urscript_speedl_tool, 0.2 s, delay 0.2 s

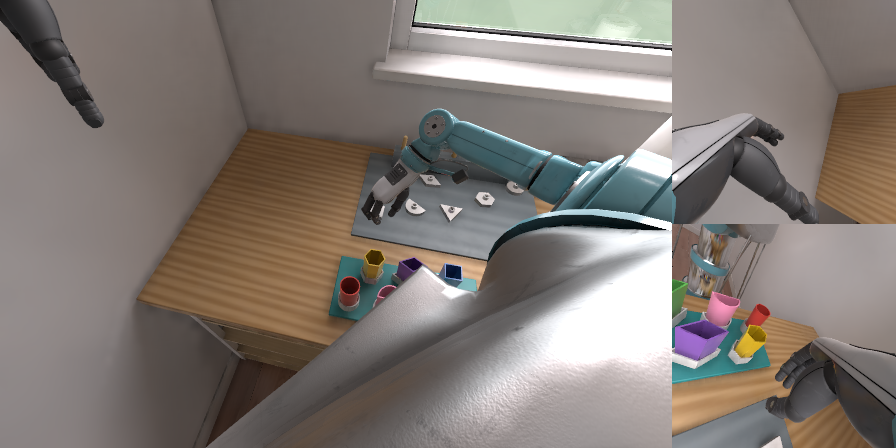R 113 546 422, -2 100 0, -90 -2 -43, 25, tips 15 26 124, 21 66 125, 4 66 126. L -266 160 288, 0 100 0, 64 0 -77, 96, tips 15 12 123, 21 -106 124, 4 -106 125. Base. Head -40 54. Camera 659, 0 81 59, 100 0 0

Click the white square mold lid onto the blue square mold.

speedl(in_tool([-0.161, -0.041, 0.074, 0.02, 0.05, 0.86]), a=5) # right
rq_move(188) # right
set_thumb([0.000, 0.000, 0.000]) # right
set_index([0.000, 0.000, 0.000]) # right
set_middle([0.000, 0.000, 0.000]) # right
speedl(in_tool([0.000, 0.000, 0.000, 0.00, 0.00, 0.00]), a=5) # left
rq_move(0) # left
set_thumb([0.000, 0.000, 0.000]) # left
set_index([0.000, 0.000, 0.000]) # left
set_middle([0.000, 0.000, 0.000]) # left
set_base([0.000, 0.000, 0.00])
set_head([0.00, 0.00])
